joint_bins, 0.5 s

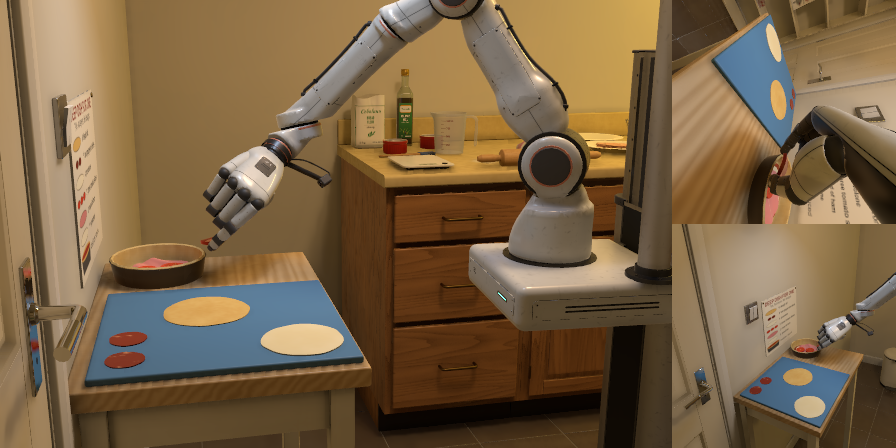R joints 29 25 109 -90 -63 24, 676 -126 78, 64 -6 -77, 16 98 6, 25, tips 22 33 176, 21 97 178, 9 62 99, -14 58 89, -30 56 80. Torso joints 507. Base. Camera 630 1332 451, -12 -97 -23, -99 13 -1

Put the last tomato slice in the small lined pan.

106 137 105 112 206 172 40 128 128 128 128 128 128 128 128 128 128 128 128 128 128 128 128 128 128 128
